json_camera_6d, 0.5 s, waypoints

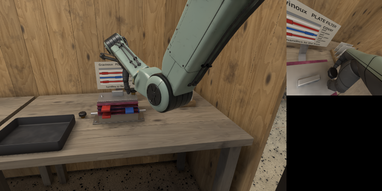R -55 -34 823, 1 93 37, 60 -30 74, 28, tips 20 24 148, 20 90 150, 8 52 89, -13 48 79. Base. Camera 1261, 0 -93 -37
{"arm": {"position": [-0.055, -0.034, 0.823], "rotation": [-0.803, -0.218, 0.554, 0.595, -0.304, 0.744], "gripper": 0.028, "thumb": [0.020, 0.024, 0.148], "index": [0.020, 0.090, 0.150], "middle": [0.008, 0.052, 0.089], "ring": [-0.013, 0.048, 0.079]}, "base": [0.000, 0.000, 0.000]}

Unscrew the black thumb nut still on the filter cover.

{"arm": {"position": [-0.056, -0.032, 0.824], "rotation": [-0.804, -0.218, 0.553, 0.595, -0.303, 0.745], "gripper": 0.032, "thumb": [0.020, 0.021, 0.148], "index": [0.020, 0.092, 0.150], "middle": [0.007, 0.052, 0.090], "ring": [-0.013, 0.048, 0.080]}, "base": [0.000, 0.000, 0.000]}
